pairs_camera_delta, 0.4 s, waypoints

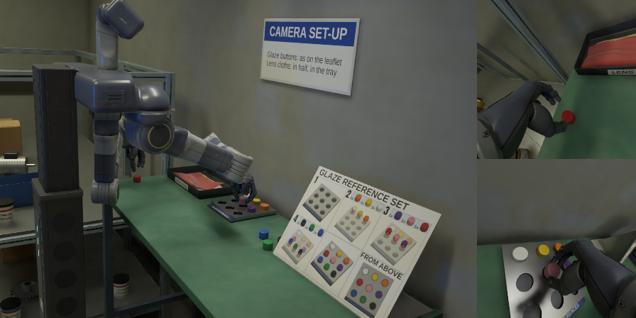R 19 147 1694, 2 95 30, 97 6 -23, 26, tips 15 25 124, 24 66 125, 6 65 125, -10 41 58, -22 41 53. L -433 32 1937, 1 95 30, -24 30 -93, 43, tips 15 -18 125, 24 -76 126, 6 -76 126, -10 -40 66, -22 -39 60. Base. Camera 627, 6 -96 -26

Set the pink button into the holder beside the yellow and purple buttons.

R: position x=+1 y=+4 z=+1 grip=-15 thumb thumb_x=+1 thumb_y=+7 thumb_z=-1 index index_x=-1 index_y=-4 index_z=-1 middle middle_x=+0 middle_y=-3 middle_z=-1 ring ring_x=+0 ring_y=+0 ring_z=+0 little little_x=+0 little_y=+0 little_z=+0 | L: position x=+0 y=+0 z=+0 grip=+1 thumb thumb_x=+0 thumb_y=+0 thumb_z=+0 index index_x=+0 index_y=+0 index_z=+0 middle middle_x=+0 middle_y=+0 middle_z=+0 ring ring_x=+0 ring_y=+0 ring_z=+0 little little_x=+0 little_y=+0 little_z=+0 | base forward=+0 left=+0 turn_left=+0.0
